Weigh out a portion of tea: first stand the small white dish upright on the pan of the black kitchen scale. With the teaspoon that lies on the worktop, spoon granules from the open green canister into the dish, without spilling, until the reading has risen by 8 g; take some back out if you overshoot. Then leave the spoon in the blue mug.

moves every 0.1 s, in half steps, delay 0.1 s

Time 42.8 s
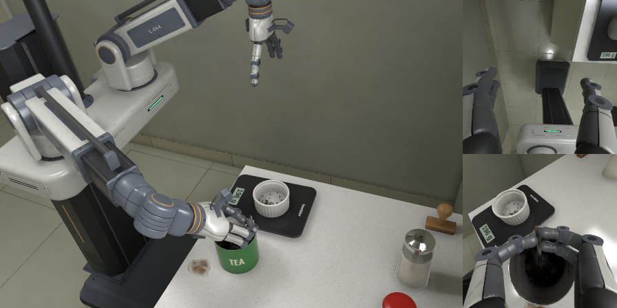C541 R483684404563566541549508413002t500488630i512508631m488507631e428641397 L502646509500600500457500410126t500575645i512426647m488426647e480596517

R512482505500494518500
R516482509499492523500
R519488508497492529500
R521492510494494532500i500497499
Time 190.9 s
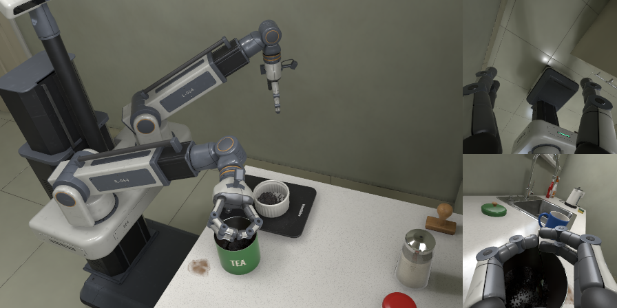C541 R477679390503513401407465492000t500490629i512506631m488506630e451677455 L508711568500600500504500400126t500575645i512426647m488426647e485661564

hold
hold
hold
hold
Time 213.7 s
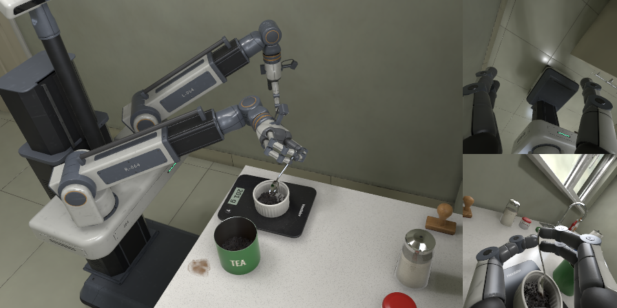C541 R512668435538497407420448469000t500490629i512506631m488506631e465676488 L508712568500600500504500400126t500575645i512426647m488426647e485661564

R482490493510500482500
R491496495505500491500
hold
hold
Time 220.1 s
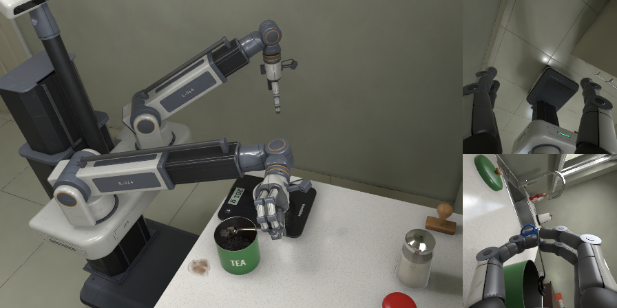C541 R496676390485498401476403505000t500490629i512506630m488506630e480680454 L508712568500600500504500400126t500575645i512426647m488426647e485661564

R515476526494490513500
R523486544496488507500
R532494559497486503500
R540500571499486502500
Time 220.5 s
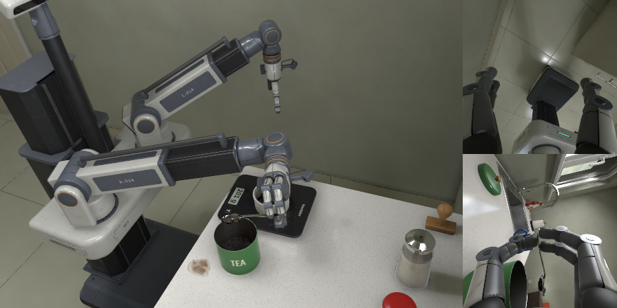C541 R500671396493493400486401508000t500490629i512506630m488506630e480679459 L508712568500600500504500400126t500575645i512426647m488426647e485661564

R546502576500486500500
R546502579501486498500
R545502580501484498500
R545502580500484500500
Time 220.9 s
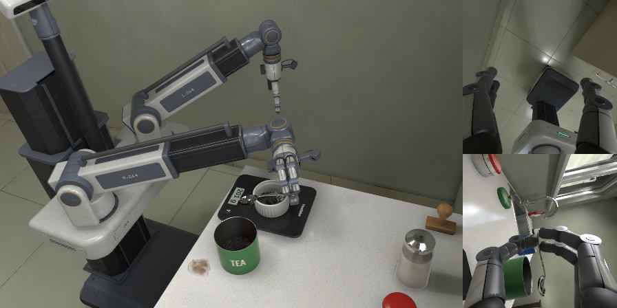C541 R510672412503493400486401507000t500490629i512506630m488506630e483680473 L508712568500600500504500400126t500575645i512426647m488426647e485661564

R543502579498484499500
R538504572500486497500
R533506563500488497500
R523510546501490493500
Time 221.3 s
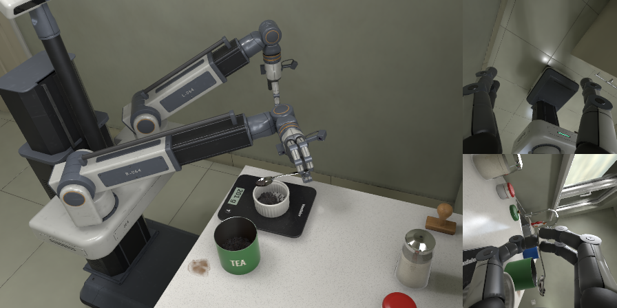C541 R520673429514493401484401505000t500490629i512506630m488506630e486681486 L508712568500600500504500400126t500575645i512426647m488426647e485661564

R514514530502494489500
R502514513504496483500
R495512503504498477500
R489502498506498468500
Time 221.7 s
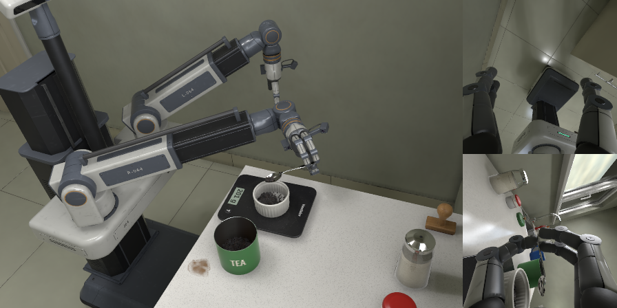C541 R524676436519493402476403503000t500490629i512506630m488506630e488683492 L508712568500600500504500400126t500575645i512426647m488426647e485661564

R484492497508500462500
R480484496510500458500
R478480495511498457500
R475476495511498457500
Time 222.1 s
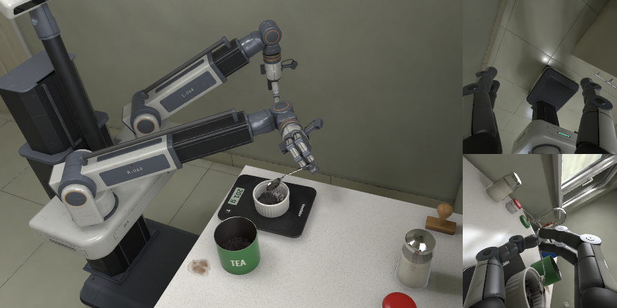C541 R521676436517493402451413498000t500490629i512506630m488506630e486683492 L508712568500600500504500400126t500575645i512426647m488426647e485661564

R475472495511500457500
R474472494509500455500
R472472492511500454500
R471478494511498457500
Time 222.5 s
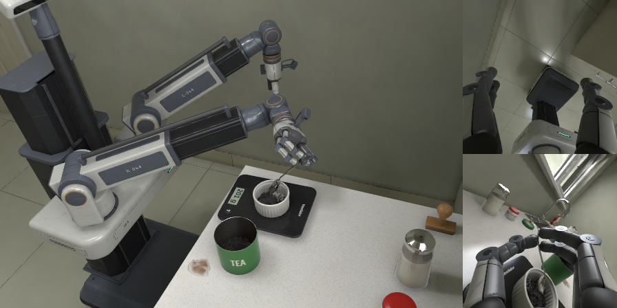C541 R516671435516495401425434491000t500490629i512506630m488506630e482678491 L508712568500600500504500400126t500575645i512426647m488426647e485661564

R474482494508498462500
R478486495506500471500
R484492497506500481500i500497498
R491496498503500490500
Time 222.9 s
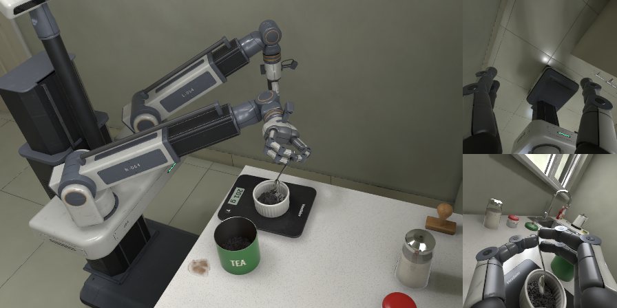C541 R511667434516497401410458487000t500490629i512506630m488506630e477674490 L508712568500600500504500400126t500575645i512426647m488426647e485661564

R496496499
hold
hold
hold
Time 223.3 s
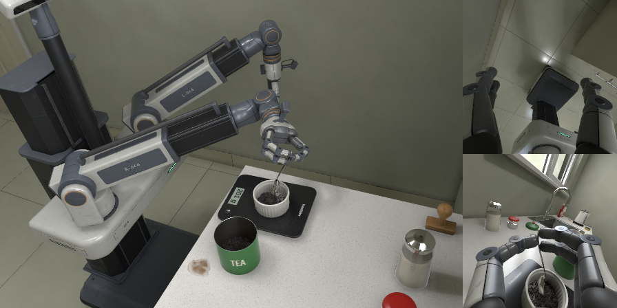C541 R510667433516498401408463486000t500490629i512506630m488506630e476673490 L508712568500600500504500400126t500575645i512426647m488426647e485661564

R495480496501498498500
R492458493501494498500
R488438487501492496500
R483428480502492494500
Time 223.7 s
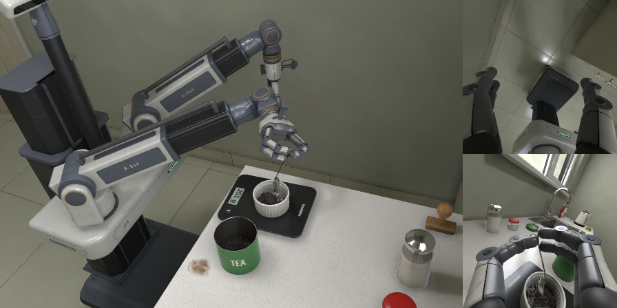C541 R510663433518498402408463484000t500490629i512506630m488506630e474670489 L508712568500600500504500400126t500575645i512426647m488426647e485661564

R475436465502492494500
R466452447502492494500
R457470427504490493500
R449482412504490493500
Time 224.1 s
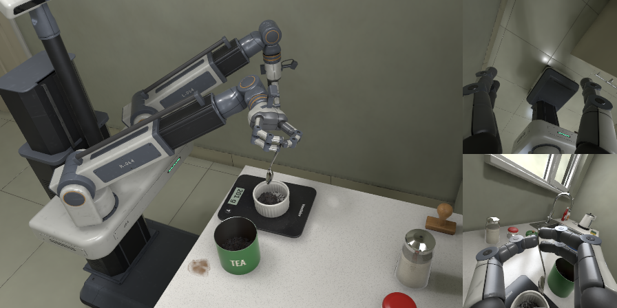C541 R505650426524499403408468478000t500490629i512506630m488506630e467659482 L508712568500600500504500400126t500575645i512426647m488426647e485661564

R446490404502490494500
R446492404504490495500
R449496409505492494500
R454502421504492493500
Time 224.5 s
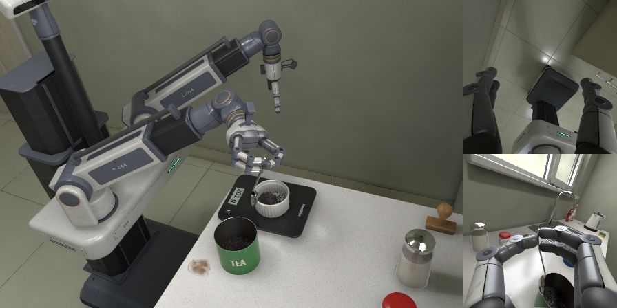C541 R495648406531501405409473470000t500490629i512506630m488506630e453657465 L508712568500600499504499400126t500575645i512426647m488426647e485661564

R465518439502494494500
R477536459504496495500
R488558480503498497500
R495576493501498496500i500498499
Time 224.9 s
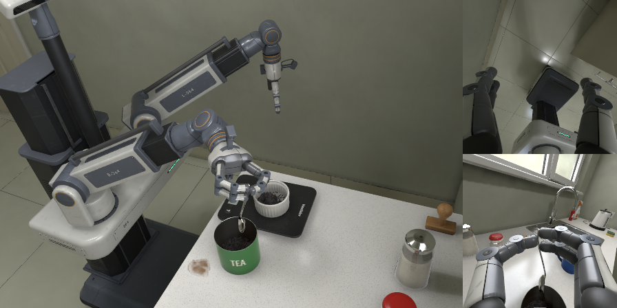C541 R487652392535502406409478465000t500490629i512506630m488506630e443661454 L508711568500600500504500400126t500575645i512426647m488426647e485661564

R497584500502500494500
R499582502
R500566500503500497500
R500546500502500501500
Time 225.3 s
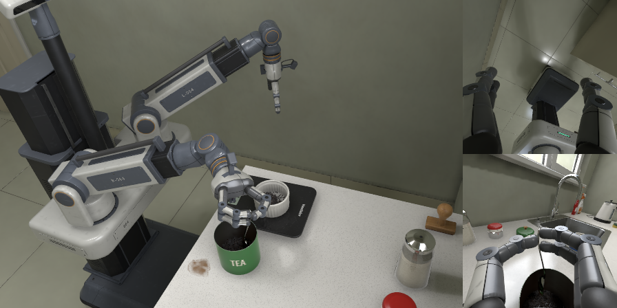C541 R487669391536502407408481465000t500490629i512506630m488506630e441675454 L508711568500600500504500400126t500575645i512426647m488426647e485661564

R500528503499500510500
R503518505497500519500
R503512505495502525500
R499508504495502527500
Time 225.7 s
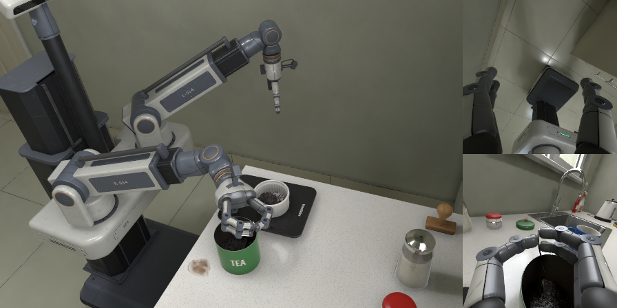C541 R487677392536503407410475465000t500490629i512506630m488506630e442680454 L508711568500600500504500400126t500575645i512426647m488426647e485661564

R486504501500502521500
R474502496504502514500
R470500492507502504500
R468496491508502497500
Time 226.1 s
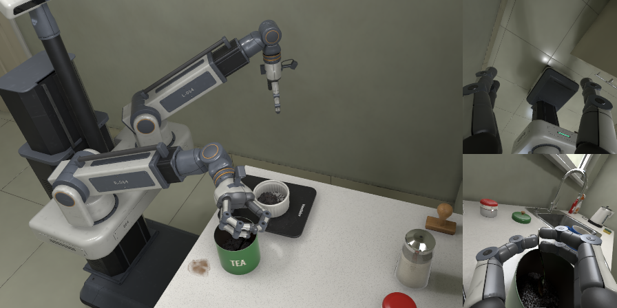C541 R485679392533508406415460466000t500490629i512506630m488506630e441680454 L508712568500600500504500400126t500575645i512426647m488426647e485661564

R471496491507502495500
R477496493505502497500
R485496495
hold
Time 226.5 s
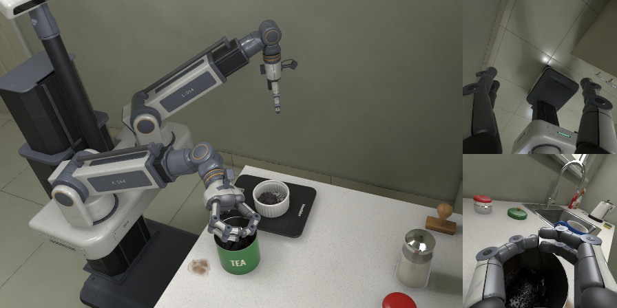C541 R479679390532512406413464465000t500490629i512507630m488506630e436678453 L508711568500600500504500400126t500575645i512426647m488426647e485661564

hold
hold
hold
R503498503499500504500
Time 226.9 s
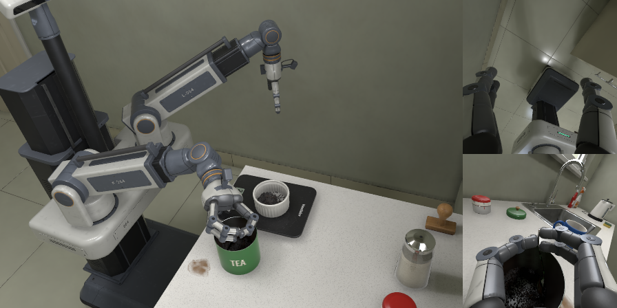C541 R479679390532512406413464466000t500490629i512507630m488506630e435678453 L508711568500600500504500400126t500575645i512426647m488426647e485661564

R509496505498500509500
R515494507494500516500
R519496508489500522500
R525500511487500528500
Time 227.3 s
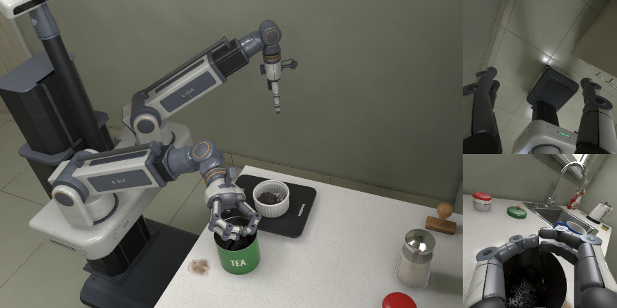C541 R481678391531513406416458466000t500490629i512507630m488506630e438677454 L508711568500600500504500400126t500575645i512426647m488426647e485661564

R526502512487500531500
R524506512487500531500
R522510511487500531500
R521508510487500531500
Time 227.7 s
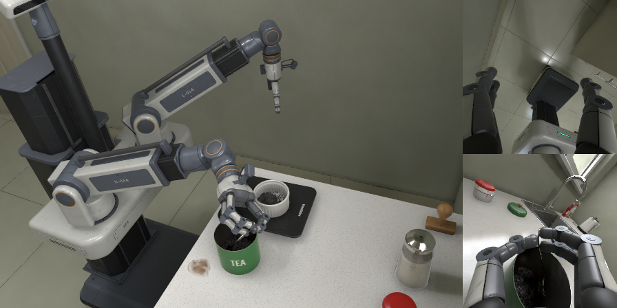C541 R486679393529510405427437471000t500490629i512507630m488506630e444679456 L508711568500600500504500400126t500575645i512426647m488426647e485661564

R519506508488500529500
R518502507488500526500
R515498507489500525500
R515492507489500525500
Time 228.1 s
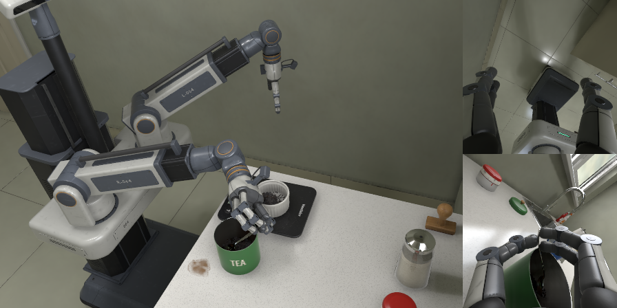C541 R491681395527507404443421478000t500490629i512507630m488506630e450682458 L508712568500600500504500400126t500575645i512426647m488426647e485661564

R515490507489500525500
R515488507486500525500
R516486509486500525500
R516486509488500524500
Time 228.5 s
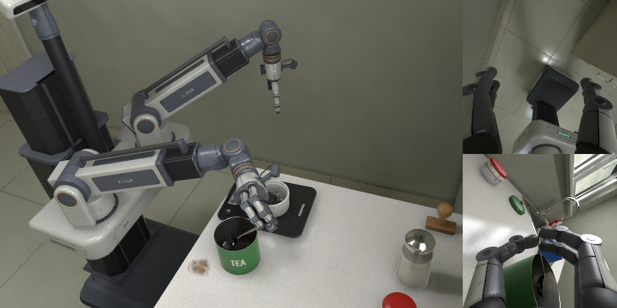C541 R494680397526503403459410486000t500490629i512507630m488506630e454682459 L508712568500600500504500400126t500575645i512426647m488426647e485661564

R513484509487500521500
R511478509487500521500
R508470509487498518500
R508470512487496515500
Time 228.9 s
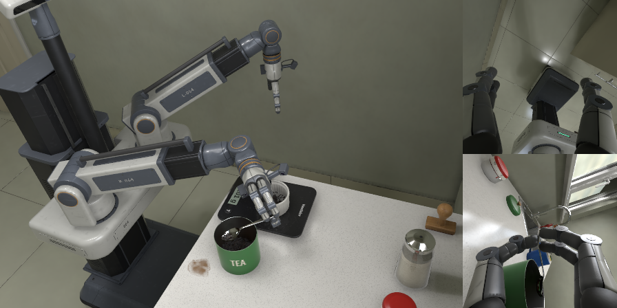C541 R498676399526499403475403495000t500490629i512507630m488506630e457681461 L508712568500600500504500400126t500575645i512426647m488426647e485661564

R508474518488496511500
R517484533492496506500
R527494549496494502500
R536500565499492502500
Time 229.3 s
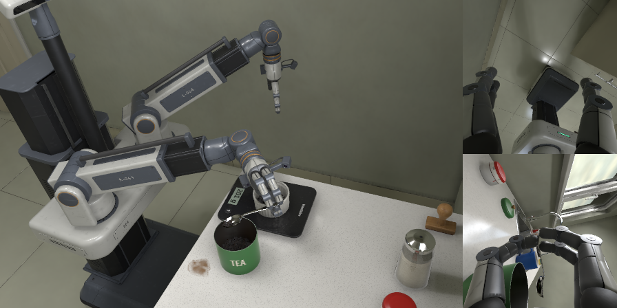C541 R501671403529494404484401502000t500490629i512507630m488506630e458680464 L508711568500600500504500400126t500575645i512426647m488426647e485661564

R543502573500492500500
R544502577500492500500
R544502577500492500500
R544502577500492500500
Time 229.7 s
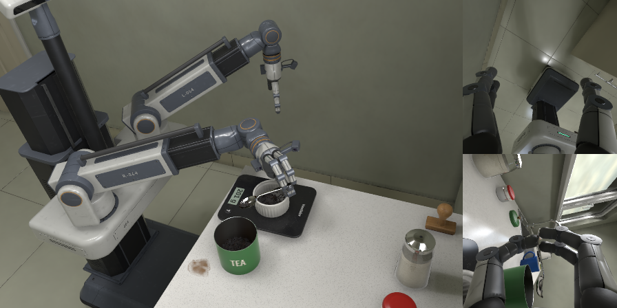C541 R510672419534493406484401502000t500490629i512507630m488506630e464680475 L508712568500600500504500400126t500575645i512426647m488426647e485661564

R543502576501494498500
R540504571500494497500
R533506560501494496500
R522510542504494493500
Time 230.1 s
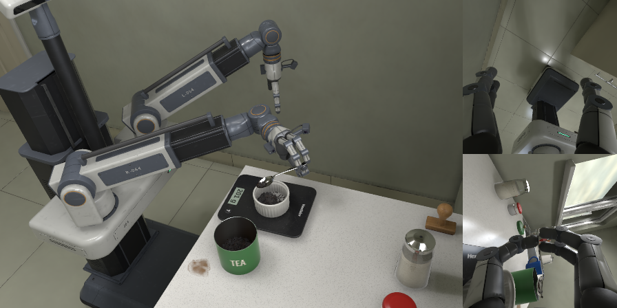C541 R520673435538493408483401501000t500490629i512507630m488506630e471681488 L508712568500600500504500400126t500575645i512426647m488426647e485661564

R510514525505496488500
R501516508507498482500
R494512500510498477500
R488500495515498470500
